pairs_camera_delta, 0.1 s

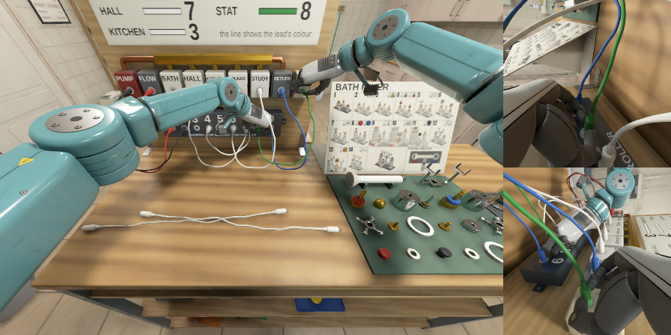R 162 -235 526, -6 11 99, -100 -6 -6, 7, tips 20 31 107, 18 61 108, 7 45 63. L 23 -139 612, -3 13 99, -100 -8 -2, 5, tips 17 -33 106, 18 -62 107, 7 -44 70. Base. Head 0 41. Camera 412, 0 -75 -66

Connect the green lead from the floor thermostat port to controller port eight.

R: position x=-1 y=+1 z=-2 grip=-1 thumb thumb_x=+0 thumb_y=+0 thumb_z=+0 middle middle_x=+0 middle_y=+0 middle_z=+0 | L: position x=+1 y=+1 z=-2 rotation rx=-0.5 ry=+0.4 rz=+0.3 grip=+3 thumb thumb_x=-1 thumb_y=+2 thumb_z=+0 index index_x=-1 index_y=-2 index_z=+0 middle middle_x=-1 middle_y=+0 middle_z=+5
